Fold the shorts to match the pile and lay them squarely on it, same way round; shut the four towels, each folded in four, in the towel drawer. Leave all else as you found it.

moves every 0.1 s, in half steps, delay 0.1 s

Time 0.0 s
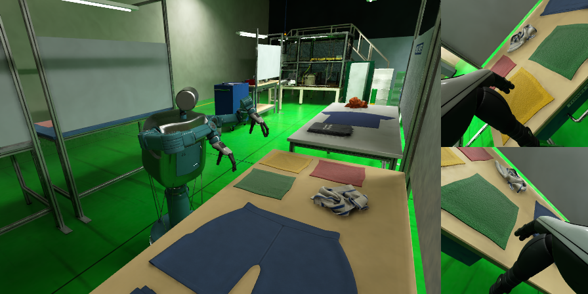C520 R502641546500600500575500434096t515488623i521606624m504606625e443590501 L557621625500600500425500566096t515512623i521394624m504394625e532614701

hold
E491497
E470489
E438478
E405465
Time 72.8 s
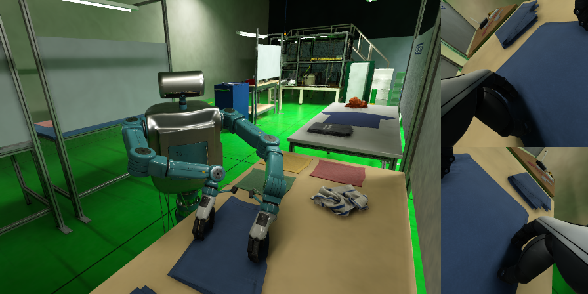C520 R480659438500600500449500414054t515512624i521581626m504581625e424591452 L525659411500600500550500586054t515487624i521418626m504418625e549599501

R500500500500498500500
R500500500
hold
R500502500 L500502500
R500504500 L502504500
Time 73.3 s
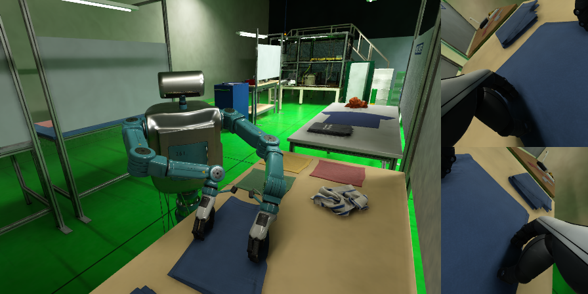C520 R480659438500600500450500413054t515512624i521581626m504581625e424591452 L525659411500600500550500586054t515487624i521418626m504418625e549599501

R500506500 L500508500
R500508500 L500508500
R500510500 L500508500
R500508500 L500508500
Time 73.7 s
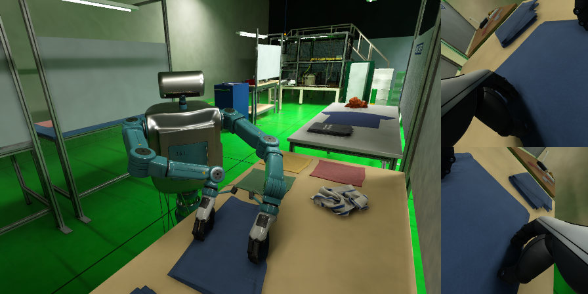C520 R480661438500600500450500413054t515512624i521581626m504581625e424592453 L526661412500600500550500586054t515487624i521418626m504418625e548599501

R500508500 L500508500
R500508500e504498501 L500508500
R500500500 L500500500
Rm500500501 Lm501500500
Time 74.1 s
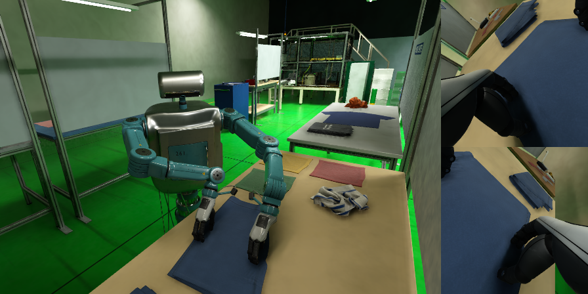C520 R480661438500600500450500413054t515513624i521581626m504581625e424592453 L526661411500600499550501586054t515488624i521419626m504419625e548600501

hold
L500502500
Rm500501500
Lt501500500
Rt500499500 Li500500499
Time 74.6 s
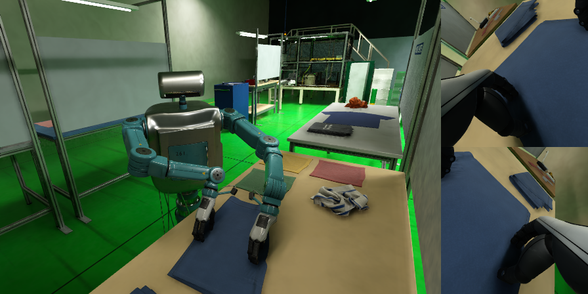C520 R480661438500600500450500413054t515512624i521581626m504581625e424592453 L526661411500600500550500586054t515488624i521419625m505419625e548600501

R500504500i500501499 L500504500
L500506500m499500500
R500504500 L500506500
R500506498 L500508500
Ri500500501 Li500500501m500499501
R500506500m501501501 L500508500
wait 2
Rt500504500i500496500m500496500 Lt500496500i500504500m500504500
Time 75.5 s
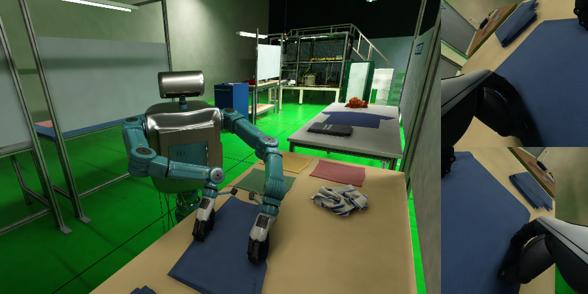C520 R480661438500600500450500413054t515512624i521581625m505581625e424592453 L526661411500600499550501586054t515488624i521419625m504419625e548600501

Rt500505500i500495500m500495500 Lt500495500i500505500m500505500
Ri500495500m500495500 Li500505500m500505500
Rt500505500i500495500m500495500 Lt500495500i500505500m500505500
Ri500495500m500495500 L502510500i500505500m500505500
Rt500504500i500494500m500495500 Lt500495500i500506500m500505500
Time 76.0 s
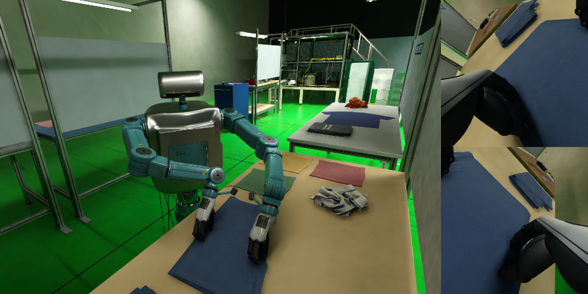C520 R480661438500600500450500413045t515515624i521576626m504576625e424592453 L525661411500600499550501586045t515485624i521424626m504425625e548600500

Rt500505500i500494500m500495500 Li500505500m500505500
Ri500494500m500495500 Lt500495500i500506500m500505500
Rt500505500i500494500m500495500 Lt500495500i500506500m500505500
Rt500505500i500494500m500495500 Lt500494500i500506500m500505500
